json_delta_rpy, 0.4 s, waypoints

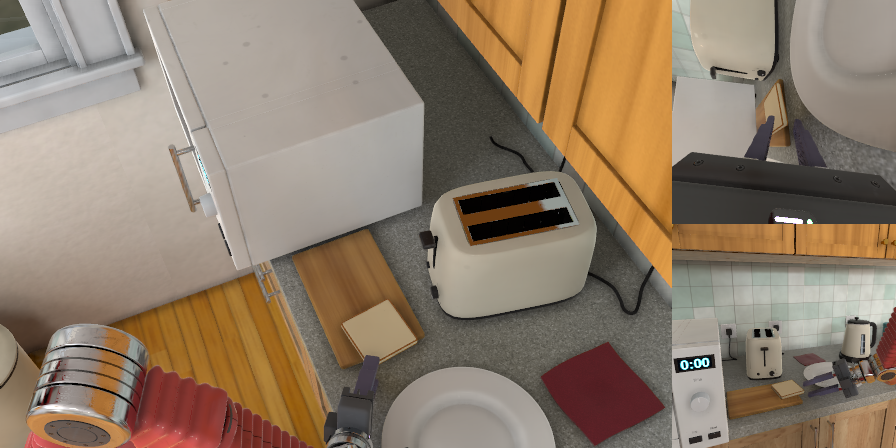R 503 -134 944, 72 55 -42, -34 -25 -91, 36. Camera 134 -594 2110, 36 50 -79, 75 -66 -7

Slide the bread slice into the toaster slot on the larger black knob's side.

{"arm": {"position": {"x": 0.3, "y": -0.1, "z": -2.4}, "rotation": {"roll": -0.1, "pitch": 0.2, "yaw": 0.0}}}
